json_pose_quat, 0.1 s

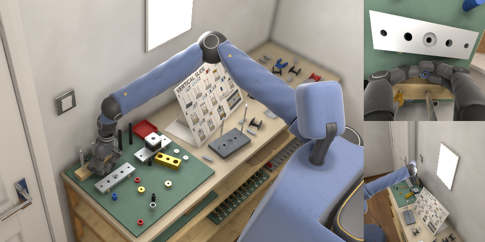R 811 176 866, 0 12 -99, -8 99 12, 3, tips 0 -17 158, 15 -2 154, -15 20 160. Base. Camera -219 916 2334, 47 -56 -68, -73 -69 6
{"arm": {"position": [0.811, 0.176, 0.866], "rotation": [0.001, -0.041, 0.997, 0.062], "gripper": 0.003, "thumb": [0.000, -0.017, 0.158], "index": [0.015, -0.002, 0.154], "middle": [-0.015, 0.020, 0.160]}, "base": [0.000, 0.000, 0.000]}

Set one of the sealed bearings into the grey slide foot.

{"arm": {"position": [0.809, 0.177, 0.879], "rotation": [0.000, -0.041, 0.997, 0.063], "gripper": 0.000, "thumb": [0.000, -0.003, 0.150], "index": [0.015, -0.003, 0.154], "middle": [-0.015, 0.003, 0.154]}}
